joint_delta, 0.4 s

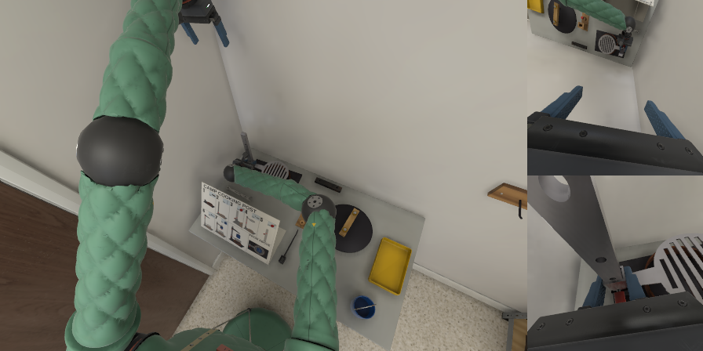R joints 79 0 -109 68 -149 70 103, 957 191 116, 77 -15 -63, -19 -98 0, 32. L joints 142 -16 147 56 40 89 153, 950 214 812, 15 -12 -98, 19 98 -9, 110. Torso joints 783. Base. Camera 292 -180 1222, 46 22 -86, 25 -96 -11

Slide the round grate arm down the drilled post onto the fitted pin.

R500500500499500500499522 B500500500
